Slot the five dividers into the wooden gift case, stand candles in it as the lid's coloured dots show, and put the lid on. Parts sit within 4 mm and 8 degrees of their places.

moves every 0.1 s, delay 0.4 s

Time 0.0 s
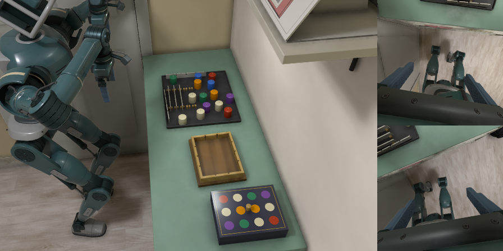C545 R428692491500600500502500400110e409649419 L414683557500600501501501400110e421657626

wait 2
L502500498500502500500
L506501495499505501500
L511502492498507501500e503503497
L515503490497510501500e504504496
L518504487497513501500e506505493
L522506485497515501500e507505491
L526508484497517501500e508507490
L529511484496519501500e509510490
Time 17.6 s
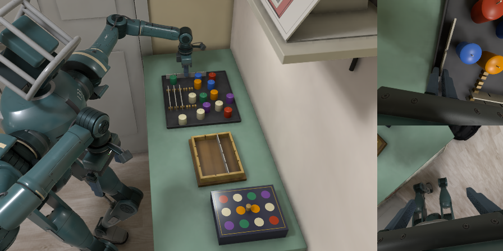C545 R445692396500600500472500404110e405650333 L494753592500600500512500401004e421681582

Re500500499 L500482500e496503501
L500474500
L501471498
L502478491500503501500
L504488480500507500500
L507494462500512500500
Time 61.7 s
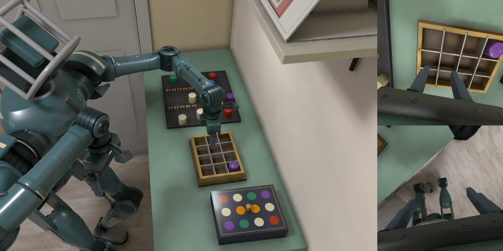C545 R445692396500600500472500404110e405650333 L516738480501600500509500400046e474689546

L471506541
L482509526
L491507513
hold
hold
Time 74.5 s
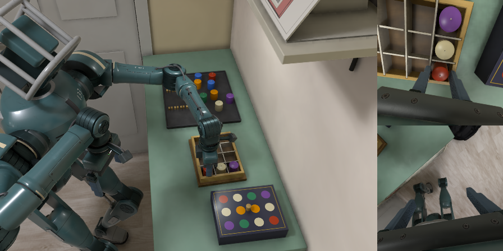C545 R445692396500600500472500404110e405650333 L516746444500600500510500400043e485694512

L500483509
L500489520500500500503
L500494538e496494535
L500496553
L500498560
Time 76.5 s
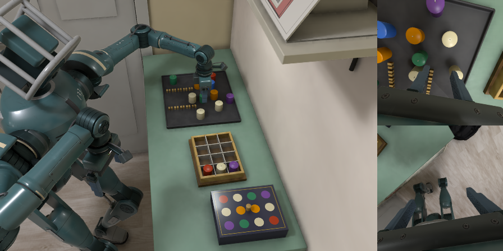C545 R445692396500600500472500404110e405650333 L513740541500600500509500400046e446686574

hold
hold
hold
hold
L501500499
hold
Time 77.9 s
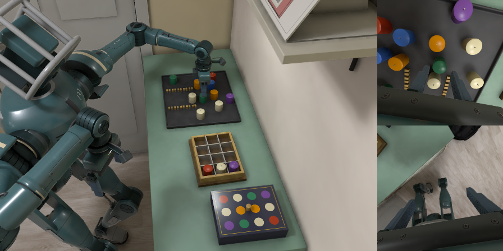C545 R445692396500600500472500404110e405649333 L513742548500600500509500400046e444685575

L500510500
L500507500500500500483
hold
hold
hold
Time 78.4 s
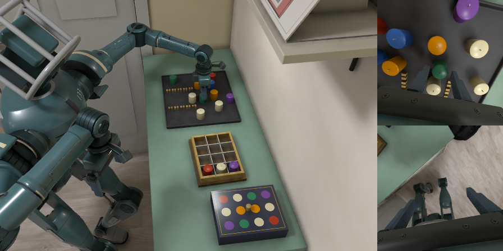C545 R445692396500600500472500404110e405649333 L514748548500600500509500400046e444686575

L500498500
L500491500500500500494
L500482500
L500475500
L500470498500499500500
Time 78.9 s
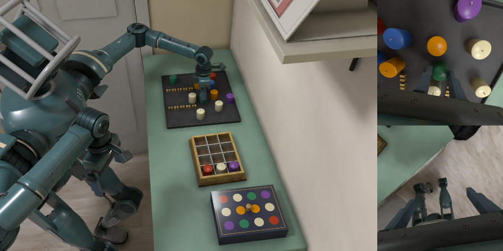C545 R445692396500600500472500404110e405649333 L514748548500600500509500400033e444686575

L502474491500497500500
L505480480500495500500
L510488463500490501500e523500487
L514493448500485500500e532500479
L516496440500483500500
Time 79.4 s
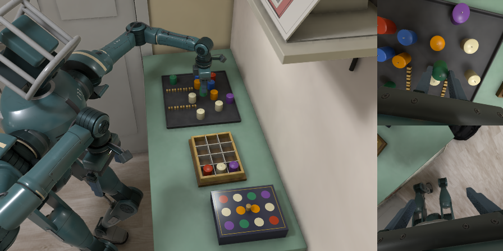C545 R445692396500600500472500404110e405649333 L514735546500600500511500401033e444685575

L515499439500483500500
L515500440499483500500
L515501441499483499500
L515501441500483499500
L514500441500483500500e528499456
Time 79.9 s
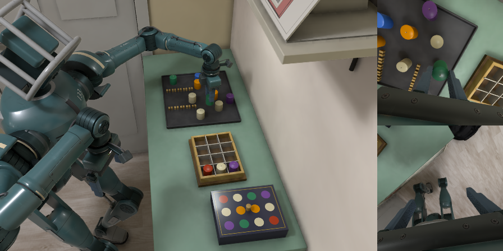C545 R445692396500600500472500404110e405650333 L521731522499600500534501406033e457686566

L515500440500483500500e526497451
L515500440500483499500e522498449
L515502441499483499500e518500447
L514503443499484499500e514500445
L510504458500488500500e508500456
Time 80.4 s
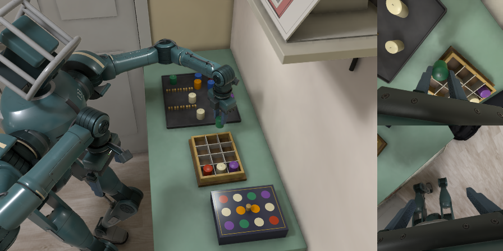C545 R445692396500600500472500404110e405649333 L531732486499600500565501424033e479687538

L506505474500493500500e503499473
L503504489499497499500e502500489
L501501498
hold
hold
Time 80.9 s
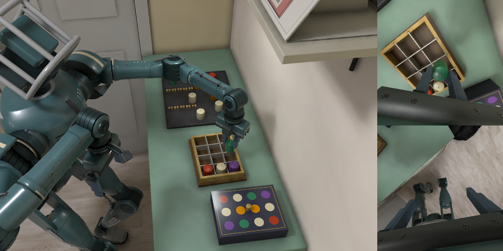C545 R445693396500600500472500404110e405650333 L537733460499600500582501442033e485686513

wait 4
L500500501
hold
hold
hold
L500506499
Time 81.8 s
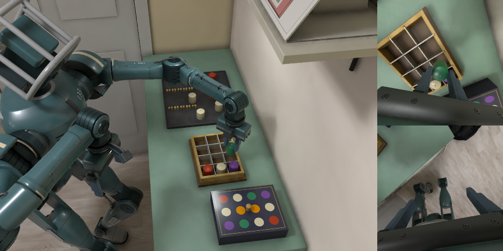C545 R445692396500600500472500404110e405650333 L538734460500600500582500443033e485686514

L499513498
L499520499501500500500
L500523500
L500521500
L500515500
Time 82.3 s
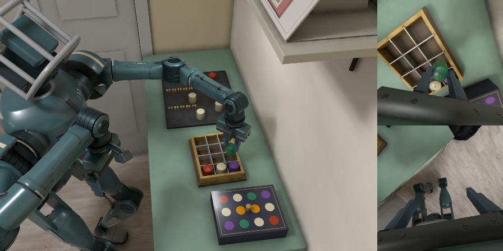C545 R445692396500600500472500404110e405650333 L538736460500600500582500443033e485688513

L500509500
L500504500500500500510
hold
hold
hold
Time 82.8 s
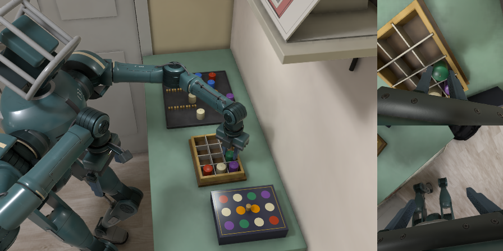C545 R445692396500600500472500404110e405650333 L538746460500600500582500443033e485692513

L500498500
L500490500
L500481501
L499482509
L498489520500500500503
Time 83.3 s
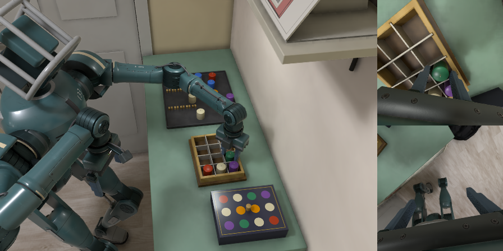C545 R445692396500600500472500404110e405650333 L537746460500600500582500443043e485693513

L497495539
L495497556e488498552
L493498563e485498553
L493499564e481499550
L493500563e478499546
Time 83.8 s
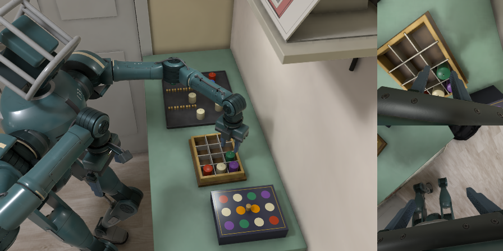C545 R445692396500600500472500404110e405650333 L536739469500600501582500443046e484690522

L494500563e477497542
L494500564
L493500564
L493500563
L494500563
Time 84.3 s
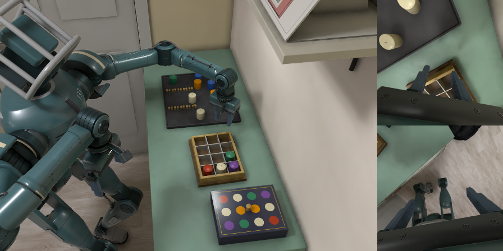C545 R445693396500600500472500404110e405650333 L532738504500600500582500443046e472689549

L494502564
L493505561
L495507545
L497508528
L499506511
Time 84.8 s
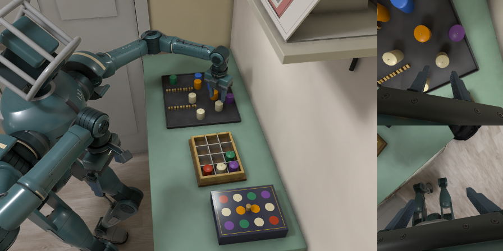C545 R445692396500600500472500404110e405650333 L528739536500600500582500443046e460688563

hold
L500500500
hold
L500501500
L501505499
